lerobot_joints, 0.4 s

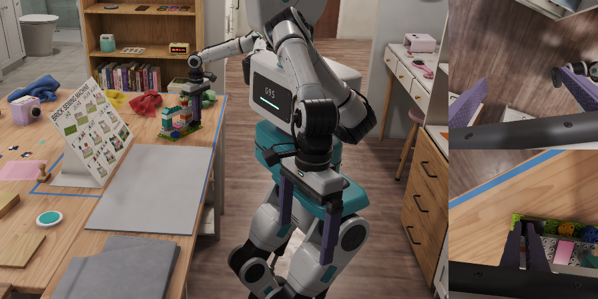R joints 80 130 -102 94 94 -70 -151, 81 -680 54, -1 -1 -100, 91 42 -1, 8. L joints 143 -10 118 103 40 71 110, 354 471 286, 0 0 -100, 0 -100 0, 128. Torso joints 303. Base. Camera 838 1064 861, -41 -79 -45, -89 45 1
{"right_j1.pos": 80.2, "right_j2.pos": 129.7, "right_j3.pos": -102.2, "right_j4.pos": 94.4, "right_j5.pos": 94.3, "right_j6.pos": -69.9, "right_j7.pos": -151.2, "right_grip.pos": 7, "left_j1.pos": 142.7, "left_j2.pos": -10.3, "left_j3.pos": 117.5, "left_j4.pos": 102.6, "left_j5.pos": 39.5, "left_j6.pos": 71.2, "left_j7.pos": 109.8, "left_grip.pos": 100, "t1.pos": 302.8, "forward.pos": 0.0, "left.pos": 0.0, "turn_left.pos": 0.0}

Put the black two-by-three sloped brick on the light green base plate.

{"right_j1.pos": 80.9, "right_j2.pos": 128.6, "right_j3.pos": -104.8, "right_j4.pos": 93.3, "right_j5.pos": 94.0, "right_j6.pos": -67.8, "right_j7.pos": -151.4, "right_grip.pos": 0, "left_j1.pos": 142.7, "left_j2.pos": -10.4, "left_j3.pos": 117.5, "left_j4.pos": 102.6, "left_j5.pos": 39.5, "left_j6.pos": 71.2, "left_j7.pos": 109.9, "left_grip.pos": 100, "t1.pos": 302.9, "forward.pos": 0.0, "left.pos": 0.0, "turn_left.pos": 0.0}
